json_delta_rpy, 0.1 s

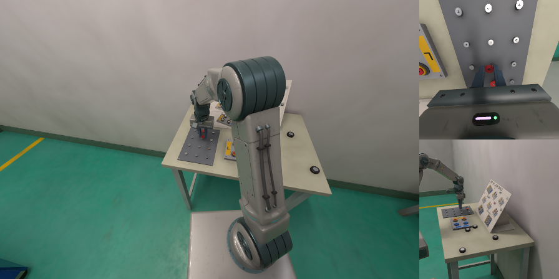R 520 162 44, 0 -1 -100, 23 97 -1, 20. Base. Camera 3 148 582, 67 -3 -74, -4 -100 0

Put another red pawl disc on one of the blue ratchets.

{"arm": {"position": {"x": -8.8, "y": -16.0, "z": 2.6}, "grip": 0.13}}
